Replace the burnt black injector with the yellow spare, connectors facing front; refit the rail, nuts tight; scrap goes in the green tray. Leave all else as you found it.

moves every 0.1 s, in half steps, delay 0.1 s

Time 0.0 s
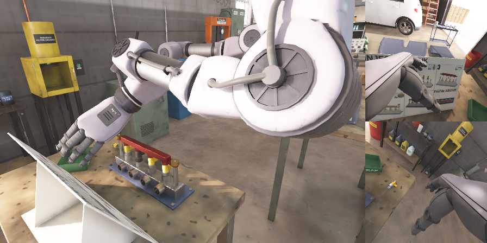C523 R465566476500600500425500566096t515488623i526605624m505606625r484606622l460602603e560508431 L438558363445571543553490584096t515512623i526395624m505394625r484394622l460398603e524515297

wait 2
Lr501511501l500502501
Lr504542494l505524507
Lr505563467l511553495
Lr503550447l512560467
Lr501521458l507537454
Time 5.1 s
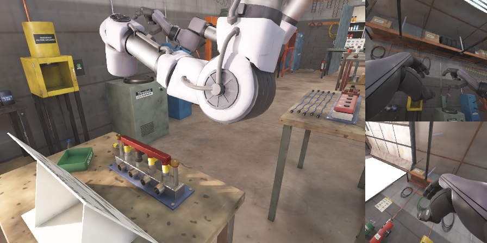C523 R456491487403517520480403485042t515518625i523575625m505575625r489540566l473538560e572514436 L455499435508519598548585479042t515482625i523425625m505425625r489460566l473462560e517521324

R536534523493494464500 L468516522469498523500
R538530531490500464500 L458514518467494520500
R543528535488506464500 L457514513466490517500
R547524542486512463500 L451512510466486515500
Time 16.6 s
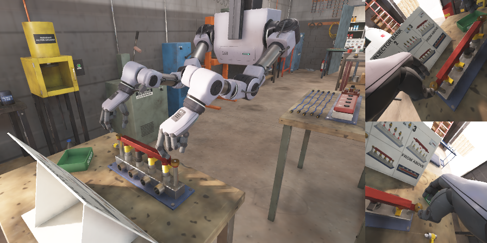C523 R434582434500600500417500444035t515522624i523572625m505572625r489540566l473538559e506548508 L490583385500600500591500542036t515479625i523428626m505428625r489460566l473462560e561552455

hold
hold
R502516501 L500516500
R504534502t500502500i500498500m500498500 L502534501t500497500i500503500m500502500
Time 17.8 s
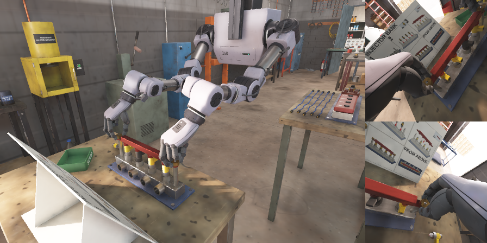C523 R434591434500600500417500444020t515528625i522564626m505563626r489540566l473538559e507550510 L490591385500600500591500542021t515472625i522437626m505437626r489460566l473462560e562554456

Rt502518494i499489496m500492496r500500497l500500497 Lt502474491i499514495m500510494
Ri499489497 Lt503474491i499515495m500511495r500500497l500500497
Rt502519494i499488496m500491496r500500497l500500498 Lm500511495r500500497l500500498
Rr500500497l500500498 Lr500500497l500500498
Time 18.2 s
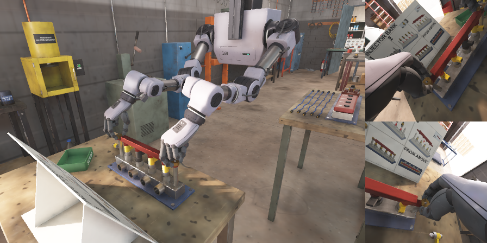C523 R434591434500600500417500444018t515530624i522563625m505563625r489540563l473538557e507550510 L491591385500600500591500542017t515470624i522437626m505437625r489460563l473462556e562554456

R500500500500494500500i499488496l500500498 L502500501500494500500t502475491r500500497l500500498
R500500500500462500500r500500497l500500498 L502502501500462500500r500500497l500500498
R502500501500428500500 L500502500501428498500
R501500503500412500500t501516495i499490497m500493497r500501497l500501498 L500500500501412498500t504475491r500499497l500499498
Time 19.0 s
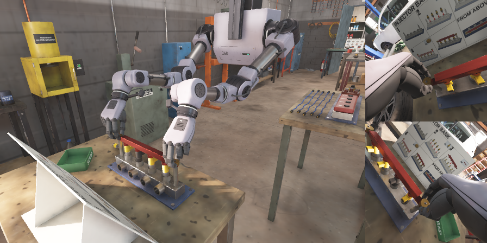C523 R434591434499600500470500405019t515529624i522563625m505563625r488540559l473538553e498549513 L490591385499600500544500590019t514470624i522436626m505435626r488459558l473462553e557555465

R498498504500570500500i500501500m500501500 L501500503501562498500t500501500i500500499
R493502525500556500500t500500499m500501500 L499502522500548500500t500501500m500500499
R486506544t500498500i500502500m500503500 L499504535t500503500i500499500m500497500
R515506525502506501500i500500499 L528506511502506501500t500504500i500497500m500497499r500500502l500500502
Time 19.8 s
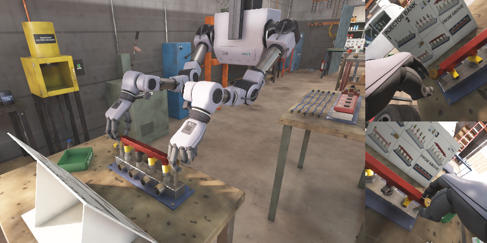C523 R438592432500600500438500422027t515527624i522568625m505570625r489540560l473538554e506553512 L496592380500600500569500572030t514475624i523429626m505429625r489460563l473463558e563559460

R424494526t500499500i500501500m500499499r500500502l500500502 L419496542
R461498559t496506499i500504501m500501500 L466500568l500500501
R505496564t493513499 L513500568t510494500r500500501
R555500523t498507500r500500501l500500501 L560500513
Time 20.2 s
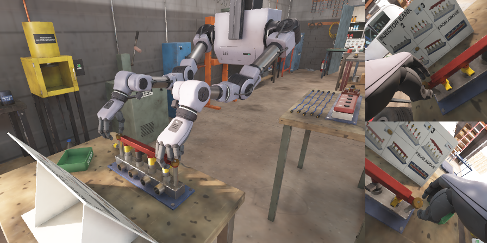C523 R429591437500600500438500422029t516523624i522568625m505567624r489540561l473538556e499549512 L487591388500600500570500572031t513478625i522431625m505431625r489460565l473463559e558553462

R579504473t500501500m500501501r500500503l500500502 L581502458t502498500
R539502439t500499500l500500502 L545504432t499500500i499507499m500507499
R494506438i499489499l500500502 L489504442t499500500m500506499
R446502479m500495499 L435500492m500501500
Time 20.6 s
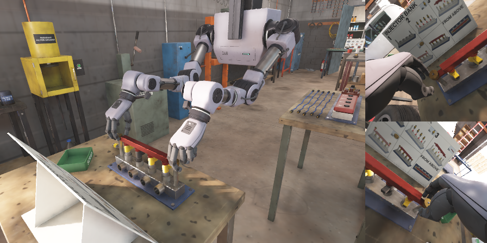C523 R438592432500600500438500422029t515526624i523570625m505570626r489540564l473537558e506553512 L496592380500600500570500572028t515475624i522431625m505431625r489460566l473463559e563559460

R424494526i500499500r500500501l500500501 L417496541i500500501
R464498558 L466500568i500499500
R505496564t491513499i500501500 L512500569t509494500
R554500525 L559500514t507493499
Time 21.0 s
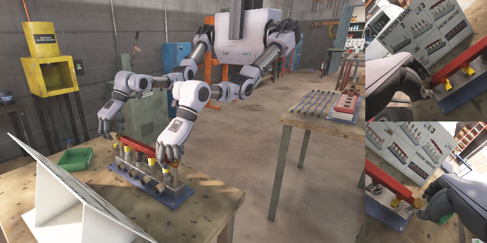C523 R429591437500600500438500422030t516523624i522568625m505568625r489540565l473537559e499549512 L487591388500600500570500572031t513478625i522432625m505432625r489460566l473463559e557553462

R576504474t499501500m500501500r500500501 L581502458t502498500
R539504439t501499500 L545504431t499500500i499507499
R496506437i499489498 L489504442t499501500m500506499
R448502480i500496499m500495499 L435498492m500501500
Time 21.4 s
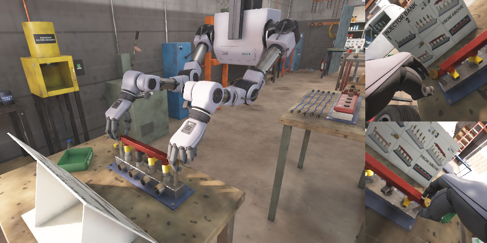C523 R438592432500600500438500422030t515526624i523570626m505571626r489540566l473537559e506553512 L496592380500600500570500572028t515474624i522431625m505431625r489460566l473463559e563559460

R425494525i500499500m500499500 L417496541i500500501
R462498557t496505499 L466500568i500499500
R506496562t493513499 L513500568t509492500
R555500523t497507499l500500501 L562500513t505492500
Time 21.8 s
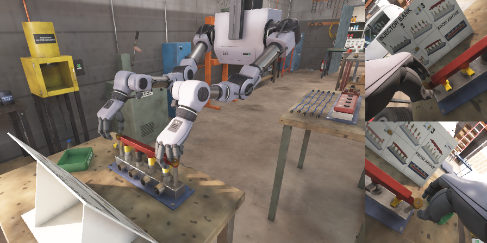C523 R429591437500600500438500421030t516523625i522568625m505568625r489540566l473538559e499548512 L487591388500600500570500572031t513478624i522432625m505432625r489460566l473463559e557553462

R578504474t499501500 L583502459t501498500
R539504439t500499500 L545504432i499507499m500507498
R496508438i499489498 L489504442t499501500m500506498
R447502482i500497499m500495498 L435498494m500501500
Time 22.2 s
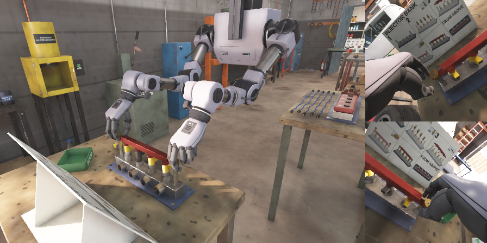C523 R438592432500600500438500421029t515526624i522569625m505570626r489540566l473538560e506553512 L496592380500600500570500572028t516474624i522431625m505431625r489460566l473463559e563559460

R423494524m500499499 L417496541i500500501
R463498556t496505499 L465500565i500499500
R508496563t493514499i500501501m500500501 L511500567t509493500
R557500524t498507499 L562498513
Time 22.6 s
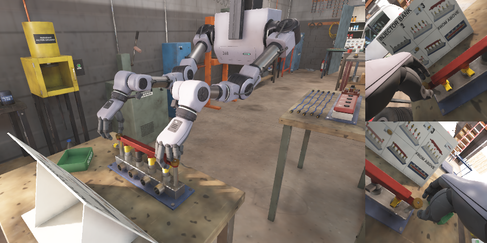C523 R429591437500600500438500421030t515523625i522568625m505568625r489540566l473538560e499548512 L486591387500600500570500572031t513478625i522432625m505432625r489460566l473463559e557553461

R576504474t500501500 L585502460t501498500
R539502439 L545504431i499506499m500507498
R494506438i499489498 L489504442i499509499m500506498
R448502480m500495498 L435500494m500501500
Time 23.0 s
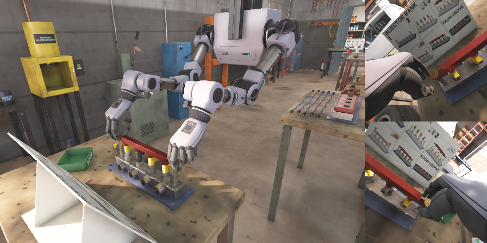C523 R438591432500600500438500422029t515526624i523570626m505570626r489540566l473538560e506553512 L496592380500600500570500572028t515474625i523430625m505431625r489460566l473463559e563559460

R420494520i500499500m500499499 L412496537i500501500
R442498530i500501500 L442500544i500499500
Rt493514498 L462498529t510493500
R487494500t498510498 Lt510486499
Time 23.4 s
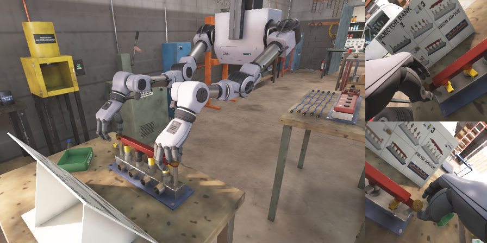C523 R427592434500600501438501421031t515522625i522568625m505568625r489540566l473538560e497545511 L485592385500600501570499572036t512483625i522432625m505432626r489460566l473463559e556550459

Rt500502499 L501498494t505489498
Rt501499500 Lt505490498
R497500501 Lt502490498
hold
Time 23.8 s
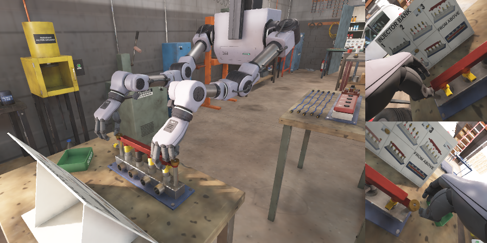C523 R426591434500600500438500421027t515526624i522569625m505568625r489540566l473538560e496545511 L484591385501600500570499572031t516478625i522431625m505432626r489460566l473463559e555549460

R509500513 L509500513t502490498
R531500538 L531500537t502489498
R557502538 L559502530
R574502501 L581504487
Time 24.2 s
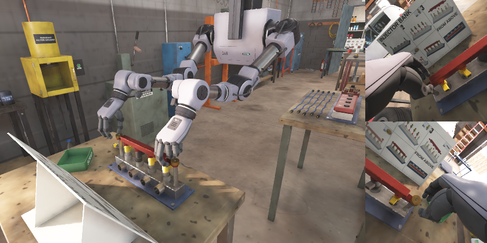C523 R430591439499600500438500421028t515526624i522569625m505568625r489540566l473538560e500551514 L488591389500600500570500572022t517469623i522431625m505432626r489460566l473463559e557555463

R552500456 L564502444t498504501
R519504430i499490499 L517502431t497507502i500504500m500510497
R473506454i499491499 L461502464i499508499m500503499
R425496505i500498500 L418496519i500502500m500500499
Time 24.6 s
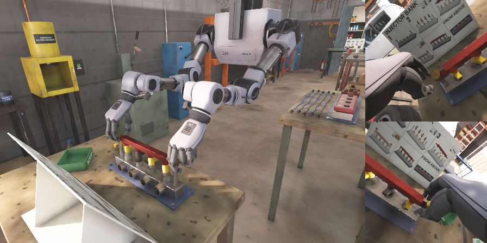C523 R437592430500600500438500421028t515525624i522569625m505569625r489540566l473538560e505551511 L495591379500600500570500572026t516472624i522431625m505432625r489460566l473463559e563557459

R441496546i500501500 L437498559m500499500
R484498568t493508499 L490502575i500499500
R532496546t493513499 L534500546t511491499
R572502498t498504500 L580500484t504496499
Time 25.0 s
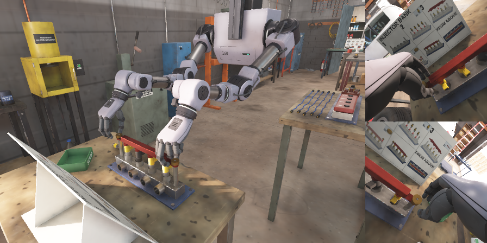C523 R429591439499600500438500422029t516524624i522568625m505568625r489540566l473538560e500551513 L487591389500600500570500572029t514476625i522431625m505432625r489460566l473463559e558555463

R559502453t500501500 L568502439t500499500
R522506429t501498500i499492499 L515504430t499501500i500504499m500510498
R472506456i499491499 L459502465t499501500i499508499m500503500
R425496505i500498500 L418498519i500502500
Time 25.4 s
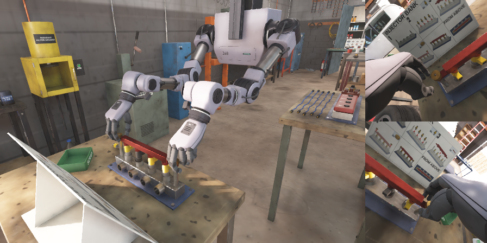C523 R437592430500600500438500421028t515526624i522569625m505569625r489540566l473538560e505551511 L495591379500600500570500572028t515474624i522431625m505432625r489460566l473463559e563557459

R440496543 L436500561m500499500
R483498565t493509499i500502500 L490500575i500499500
R532496546t496512498i500501500 L535498547t510490500
R574502497t499503500 L581502482t503496500
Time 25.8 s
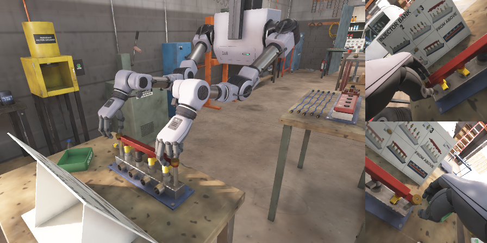C523 R429591439499600500438500422029t515524624i522568625m505568625r489540566l473538560e500551514 L487591389499600500570500572030t514476624i522431625m505431625r489460566l473463559e558555464

R559502453t501500500 L567502441t500499500
R522506429i499492499 L514504432i500505500m500510498
R471504453i499491498 L460502464i499509499m500503500
R426496503i500498500 L419496518i500502500
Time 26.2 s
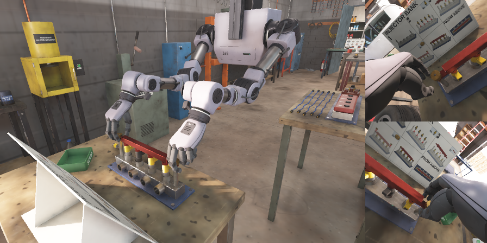C523 R437592431500600500438500421028t515525624i522569625m505569625r489540566l473538560e505551511 L495591379500600500570499572028t515474624i522431626m505432625r489460566l473463559e563557459

R440496543 L437498559i500499500
R484498568t493509499i500501500 L490502575
R532496546t494513498i500501500 L535500547t511491500i500499500m500499500
R572502496t498504500 L578500483t503496500
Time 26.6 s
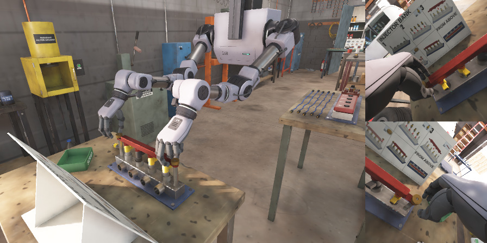C523 R429591440499600500438500422029t516524624i522568625m505568625r489540566l473538560e500551514 L487591389500600500570500572029t514476624i522431625m505432626r489460566l473463559e558555463

R560502451t500501500 L568500439t500499500m500501499
R522506429t501499500i499493499 L517504431i500504499m500510497
R473506454t501499500i499491498 L461502466i499508499m500503499
R426496503i500498500 L418496519i500502500
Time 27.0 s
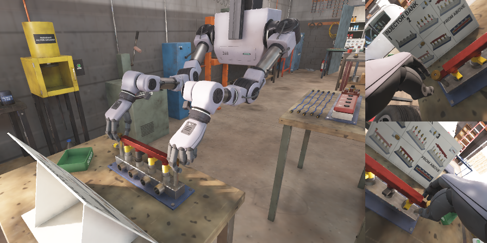C523 R437592431500600500438500421028t515526624i522569625m505569625r489540566l473538560e505551511 L495591379500600500570499572027t515474624i522431625m505432625r489460566l473463559e563557459

R442496544 L437498559m500499501
R485498566 L490502573i500499500
R533496544t495512498i500501500 L534500545t510491499
R572500496t499503500 L580500484t503496500
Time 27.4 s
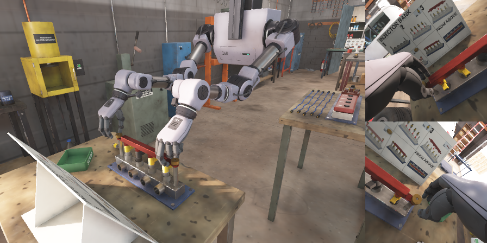C523 R429590439499600500438500422029t515524624i522568625m505568625r489540566l473538560e500551514 L487591389500600500570500572030t514476625i522432625m505431626r489460566l473463559e558555463

R558502452 L567502441t500499500m500502499
R522506429t501499500i499492498 L514504432i500505499m500510497
R473506454i499491499 L459502465t499501500i499508499m500503499
R426496503t500499500i500498500 L418496519i500502500
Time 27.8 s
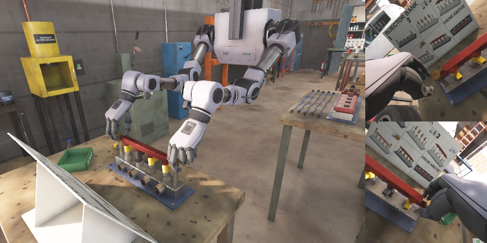C523 R437591431500600500438500421028t515526624i522569625m505569625r489540566l473538560e505551511 L495591379500600500570499572027t515474624i522432625m505432625r489460566l473463559e563557459

R440496543 L435498558i500499500m500499500
R485498566t493509499i500501500 L490502573t506496500
R535498543t496511499i500501500 L537500544t508489499
R575502495t499503499 L583502483t502496499
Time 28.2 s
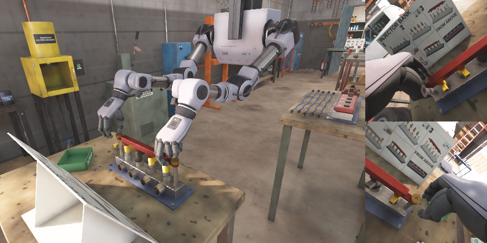C523 R429590440499600500438500422029t515524624i522568625m505568625r489540566l473538560e500551514 L487591389500600500570500572030t515476625i522431625m505432625r489460566l473463559e557554463

R559502453 L567502441t500499500m500501500
R519504430t501499500i499491499 L514504432t499501500i500505499m500509498
R469506457i499493499 L458504467i499507499m500502500
R424496502i500498500 L416498519i500502500
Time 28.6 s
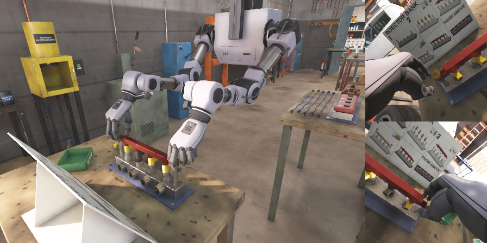C523 R437591431500600501438501421028t515526624i522569625m505569625r489540566l473538560e505551511 L495591379500600500570499572028t515474624i522431625m505432625r489460566l473463559e563557459

R430496527i500501500 L426498545
R453498525i500501500 L454500538i500499500
Rt498512499 Lt509487500i500499500
Rt500503500 Lt505491499
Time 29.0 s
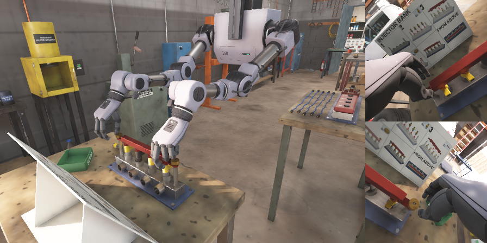C523 R425591435500600501438500421029t515524624i522568625m505568625r489540566l473538560e496545511 L483591385500600500570500572032t513479624i522432625m505432625r489460566l473463559e556550460

Lt505492499
R498500504t501498500
R502498501t500497500i500501500m500502500 L502500501t501499500i500499500m500499500
R531496499 L525498503
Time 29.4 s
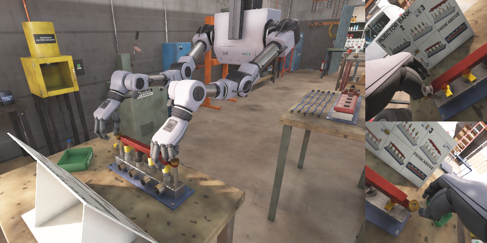C523 R426591434500600500438500421027t515526624i522568625m505568625r489540566l473538560e496544511 L484591384500600500570500572026t516473624i522432625m505431625r489460566l473463559e555549460

R556496502500502500500i500501500 L547496504500502500500t501500500i500499500
R547498502500518500500i500501500 L543498502500520500500t500501500
R521500499500534500500 L519498498498540499500t498501500
R500498496500540500500 L499496497500548500500t498502500
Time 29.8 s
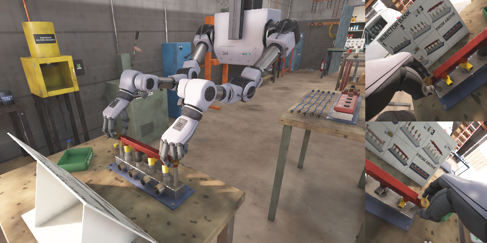C523 R435590434500600500432500427031t515523624i523570625m505570625r489540566l473538560e504551512 L491590385500600500576500565028t517473624i523430625m505431625r489460566l473463559e560556461

R496498498500540500500t500502500i500498500m500499500 L498500499500546500500t498500500i500501500m500502500
R500502500500526500500t500505500i500495500m500495500 L503502499500530500500t499496500i500504500m500505500
Rt500505500 L501502498t499496500m500505500
R499502502t500505500i500495500m500495500 L497502501502502501500t500496500i500504500m500505500
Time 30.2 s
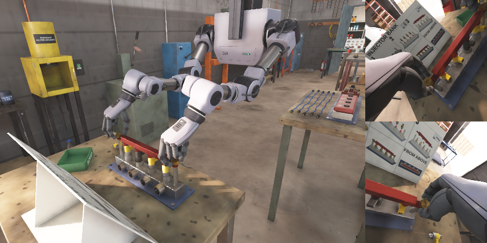C523 R434590434500600500417500444025t515527624i522567625m505567625r489540566l473538560e506550509 L491590385500600499591500542024t515473624i522433625m505434625r489460566l473463559e562554456

R499502502500494500500t501500500i500495500m500495500 L499502502502494501500t500501500i500504500m500505500
R500502500500462500500t500499500i500495500m500495500 L500500500500462500500i500504500m500505500
R500502500502428501500t500505499i500498500m500499500 L499502502500428500500i500502500m500501500
R498500504502410501500t501513496i500497498m500497498r500500498l500500498 L498502504500410500500t500491498i500502499m500502498r500500499
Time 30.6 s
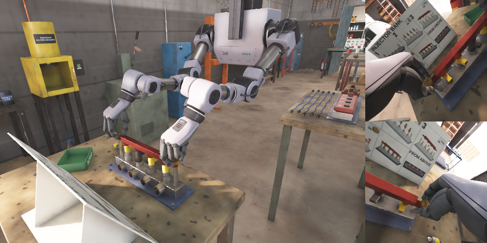C523 R434590434500600500428500431021t515526625i522562626m505563626r489540566l473538560e506551510 L490590385500600500582500557022t515474624i522436625m505438626r489460566l473463559e562555458

R499498502500412500500t501520494i500493497m500495497r500500497 L501502503500412500500t501484496i500505498m500506496r500500497l500500498
R500496500498444499500t501519494i499491497m500493497l500500497 L500498500498444499500t502481494i499508497m500510495
R499494497498476499500t498517495i499490497r500500497 L500494500t503483495m500511496r500500497l500500497
R499492497r500500497l500500498 L501494498r500500497
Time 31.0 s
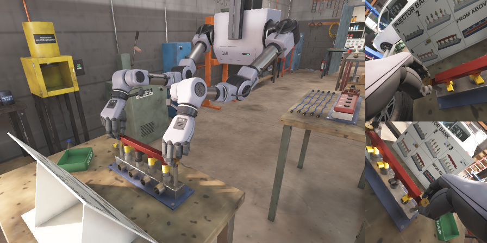C523 R434591434499600501470500405018t518530624i522564625m505563625r489540563l473538557e498549513 L490590385500600500545500589018t513470623i522437625m505436625r489460563l473463558e557555465

R498490499t497517495l500500498 L501492498500498500500t505484496r500500497l500500498
Rr500500497l500500498 Lm500512495r500500497l500500498
hold
Rt497516494m500492496r500501497l500501498 Lt502484495m500510496r500499497l500499498
